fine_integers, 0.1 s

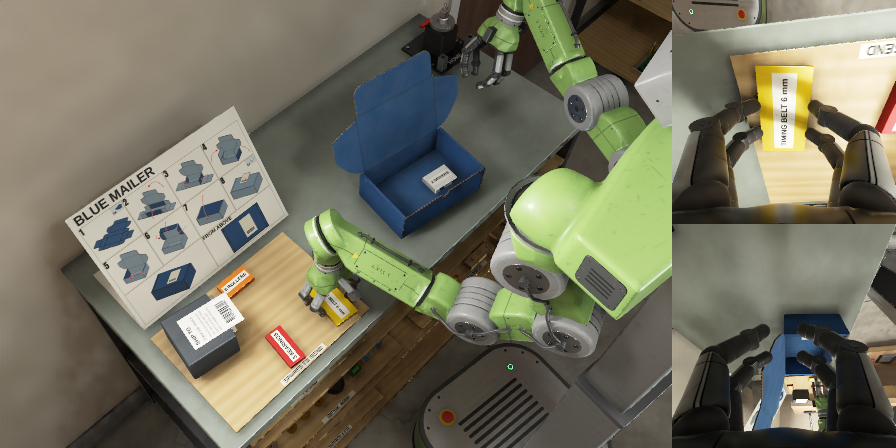R 582 -224 191, 1 38 -93, -100 0 -1, 29, tips 18 -23 147, 18 23 146, -18 23 146, -18 -23 147. L 394 355 26, 0 0 -100, -2 100 0, 51, tips 19 34 146, 18 -34 146, -18 -33 146, -18 34 146. Base. Camera -161 756 1338, 44 -33 -83, -60 -80 0
58214,-22423,19068,-20102,20014,3878,2938,1841,-2282,14669,1842,2255,14613,-1842,2289,14643,-1842,-2272,14681,39441,35496,2581,318,-31398,22,5140,1887,3352,14645,1842,-3388,14639,-1842,-3319,14612,-1842,3422,14636,0,0,0

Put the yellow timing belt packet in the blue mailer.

58207,-22435,19067,-20109,20023,3874,2993,1841,-2281,14608,1842,2331,14533,-1842,2292,14696,-1842,-2261,14600,39455,35509,2584,318,-31399,26,3640,1793,1905,14319,1842,-1185,14136,-1842,-1211,14103,-1842,1284,14122,-9,-6,-1
